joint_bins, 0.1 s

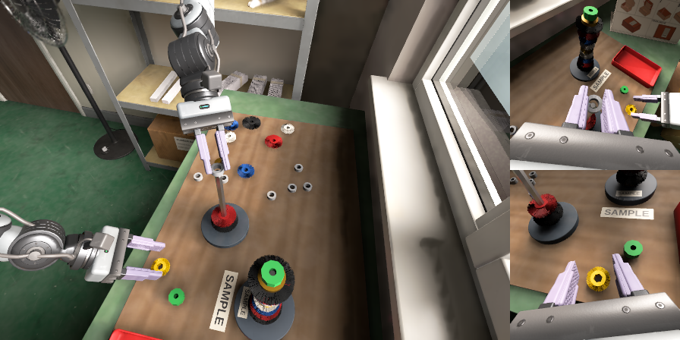R joints 3 38 -91 76 40 -7 -136, 250 -159 59, 66 38 -65, 50 -86 0, 53. L joints 8 39 -69 112 3 -33 -151, 339 -4 255, 49 -59 -64, -76 -64 0, 23. Torso joints 725. Base. Camera 516 -263 615, -23 60 -77, 92 38 2

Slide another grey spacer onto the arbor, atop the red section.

128 128 128 128 128 128 128 143 128 127 127 124 129 131 127 36 128 128 128 128
